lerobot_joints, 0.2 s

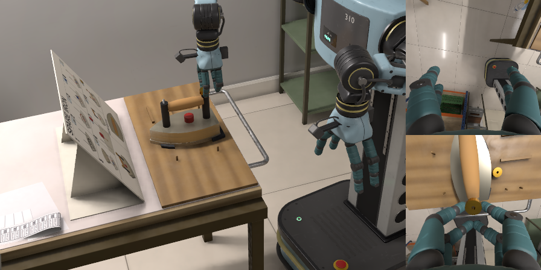R joints 98 49 -95 113 -85 89 -11, 433 -161 152, 0 0 -100, -26 -97 0, 21, tips 18 -18 131, 19 19 131, -19 6 127, -19 -7 127. L joints 149 76 -130 102 106 -105 113, 412 410 277, 0 0 -100, 0 -100 0, 112, tips 19 66 131, 19 -66 131, -19 -66 131, -19 66 131. Torso joints 580. Base. Camera 1033 1129 1057, -32 -73 -60, -90 44 -6
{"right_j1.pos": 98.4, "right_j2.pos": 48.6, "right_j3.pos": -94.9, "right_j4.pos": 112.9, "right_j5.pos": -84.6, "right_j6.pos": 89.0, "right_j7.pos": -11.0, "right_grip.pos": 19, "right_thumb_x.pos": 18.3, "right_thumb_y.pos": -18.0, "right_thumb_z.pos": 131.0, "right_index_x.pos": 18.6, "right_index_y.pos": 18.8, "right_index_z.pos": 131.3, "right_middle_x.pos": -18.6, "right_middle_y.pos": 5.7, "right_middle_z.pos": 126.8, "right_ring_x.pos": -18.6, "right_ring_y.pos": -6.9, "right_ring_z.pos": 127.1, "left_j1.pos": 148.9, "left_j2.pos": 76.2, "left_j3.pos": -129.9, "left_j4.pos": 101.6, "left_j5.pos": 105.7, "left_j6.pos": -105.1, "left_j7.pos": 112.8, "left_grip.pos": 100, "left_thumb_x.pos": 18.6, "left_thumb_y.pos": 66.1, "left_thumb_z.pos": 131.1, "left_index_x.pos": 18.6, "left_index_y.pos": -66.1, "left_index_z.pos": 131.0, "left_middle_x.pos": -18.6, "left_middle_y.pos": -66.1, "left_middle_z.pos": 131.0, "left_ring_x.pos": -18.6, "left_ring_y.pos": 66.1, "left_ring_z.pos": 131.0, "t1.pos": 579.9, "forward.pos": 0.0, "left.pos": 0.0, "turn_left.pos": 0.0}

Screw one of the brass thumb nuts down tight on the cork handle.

{"right_j1.pos": 99.6, "right_j2.pos": 45.8, "right_j3.pos": -96.3, "right_j4.pos": 110.6, "right_j5.pos": -83.8, "right_j6.pos": 88.2, "right_j7.pos": 29.8, "right_grip.pos": 5, "right_thumb_x.pos": 18.4, "right_thumb_y.pos": -6.3, "right_thumb_z.pos": 127.0, "right_index_x.pos": 18.6, "right_index_y.pos": 0.5, "right_index_z.pos": 124.2, "right_middle_x.pos": -18.6, "right_middle_y.pos": 0.5, "right_middle_z.pos": 124.0, "right_ring_x.pos": -18.6, "right_ring_y.pos": -1.7, "right_ring_z.pos": 124.3, "left_j1.pos": 148.9, "left_j2.pos": 76.3, "left_j3.pos": -129.9, "left_j4.pos": 101.6, "left_j5.pos": 105.7, "left_j6.pos": -105.0, "left_j7.pos": 112.8, "left_grip.pos": 100, "left_thumb_x.pos": 18.6, "left_thumb_y.pos": 66.1, "left_thumb_z.pos": 131.1, "left_index_x.pos": 18.6, "left_index_y.pos": -66.1, "left_index_z.pos": 131.0, "left_middle_x.pos": -18.6, "left_middle_y.pos": -66.1, "left_middle_z.pos": 131.0, "left_ring_x.pos": -18.6, "left_ring_y.pos": 66.1, "left_ring_z.pos": 131.0, "t1.pos": 580.3, "forward.pos": 0.0, "left.pos": 0.0, "turn_left.pos": 0.0}
